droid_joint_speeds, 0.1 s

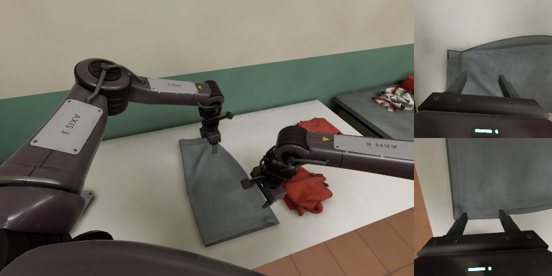R joints 96 34 -112 115 -69 -2 41, 393 -109 76, -1 3 -100, 79 61 1, 72. L joints 98 18 -120 72 -62 16 90, 580 111 76, 3 -5 -100, -84 -55 0, 73. Torso joints 737. Base. Head 14 49. Camera 133 19 645, 64 16 -75, 25 -97 0

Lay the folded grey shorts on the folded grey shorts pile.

[0.12, 0.00, 0.10, -0.21, -0.14, 0.28, -0.04, 0.38, 0.20, 0.57, 0.12, 0.90, -0.11, -0.28, 0.16, 0.37, 0.000, 0.000, 0.000, 0.00, 0.00, 0.00]
